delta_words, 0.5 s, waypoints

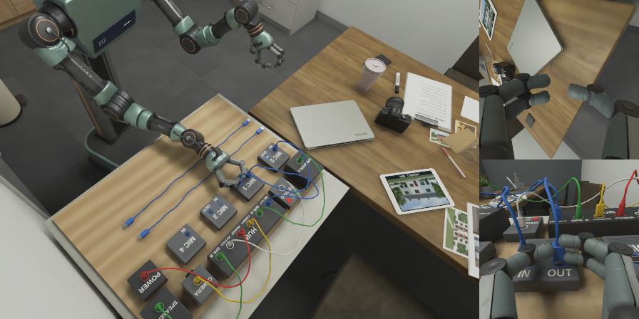R 82 946 507, 76 11 -64, -65 1 -76, 7, tips 0 -14 130, 12 7 130, -12 12 131. L 205 831 967, 55 78 -30, -69 62 37, 20, tips 0 19 129, 12 -18 131, -12 -18 131. Base. Camera 1006, 7 84 53, 100 -8 0

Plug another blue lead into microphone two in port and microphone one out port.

R left 2 down 29 away 1 tipaway 3 ccw 2 tipleft 5 close 7t500520486i500483490m500483490 L right 2 down 2 near 2 tipaway 0 close 1t500500500i500500500m500499500 B500500500
